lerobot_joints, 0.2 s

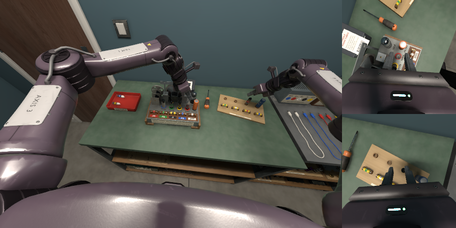R joints 87 44 -94 39 -57 14 72, 714 -444 110, 45 14 -88, 29 -96 -1, 31. L joints 97 18 -97 75 -60 14 77, 592 -45 174, 13 -44 -89, -96 -27 0, 30. Torso joints 726. Base. Camera 132 5 608, 60 7 -80, 11 -99 0
{"right_j1.pos": 86.8, "right_j2.pos": 43.9, "right_j3.pos": -94.0, "right_j4.pos": 38.7, "right_j5.pos": -57.2, "right_j6.pos": 13.5, "right_j7.pos": 72.1, "right_grip.pos": 28, "left_j1.pos": 96.9, "left_j2.pos": 18.1, "left_j3.pos": -96.6, "left_j4.pos": 75.1, "left_j5.pos": -60.3, "left_j6.pos": 14.3, "left_j7.pos": 77.3, "left_grip.pos": 27, "t1.pos": 725.9, "forward.pos": 0.0, "left.pos": 0.0, "turn_left.pos": 0.0}

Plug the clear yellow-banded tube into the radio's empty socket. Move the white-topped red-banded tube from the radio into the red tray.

{"right_j1.pos": 86.7, "right_j2.pos": 41.7, "right_j3.pos": -94.8, "right_j4.pos": 33.0, "right_j5.pos": -57.0, "right_j6.pos": 14.6, "right_j7.pos": 71.6, "right_grip.pos": 28, "left_j1.pos": 95.2, "left_j2.pos": 18.6, "left_j3.pos": -96.8, "left_j4.pos": 75.5, "left_j5.pos": -58.7, "left_j6.pos": 13.2, "left_j7.pos": 76.7, "left_grip.pos": 27, "t1.pos": 726.0, "forward.pos": 0.0, "left.pos": 0.0, "turn_left.pos": 0.0}
